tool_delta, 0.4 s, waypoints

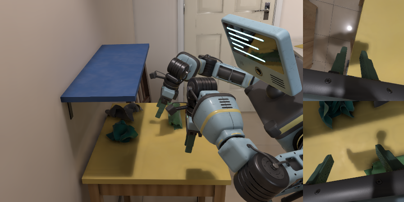R 5 602 1150, -41 91 2, 7 1 100, 90. L 97 564 813, -18 98 1, 6 0 100, 28. Base. Camera 715, -2 44 90, 100 5 0

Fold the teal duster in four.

R509482509499507500489 L500500500 B500500500
